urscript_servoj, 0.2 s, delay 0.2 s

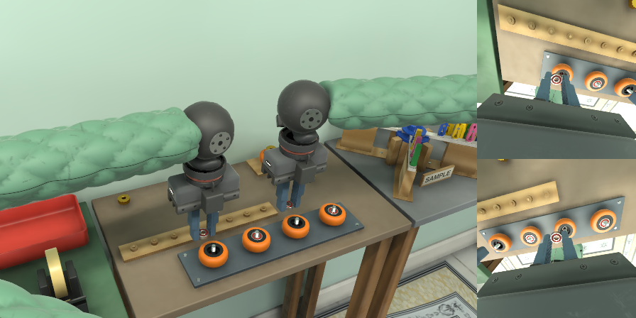R joints 94 13 -90 108 93 -89 73, 599 177 86, 0 1 -100, 38 -93 0, 21. L joints 120 73 -118 135 96 -84 82, 532 343 81, 0 1 -100, 37 -93 -1, 21. Torso joints 467. Camera -78 365 667, 81 -10 -57, -9 -99 6
servoj([1.6409, 0.2244, -1.5666, 1.8919, 1.6318, -1.5615, 1.2825]) # right
rq_move(207) # right
servoj([2.0918, 1.2698, -2.0680, 2.3555, 1.6690, -1.4745, 1.4241]) # left
rq_move(207) # left
set_torso([0.467])

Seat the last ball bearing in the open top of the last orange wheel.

servoj([1.6193, 0.2626, -1.5879, 1.9321, 1.6066, -1.5481, 1.2838]) # right
rq_move(235) # right
servoj([2.0724, 1.2333, -2.0938, 2.3741, 1.6431, -1.4259, 1.4737]) # left
rq_move(234) # left
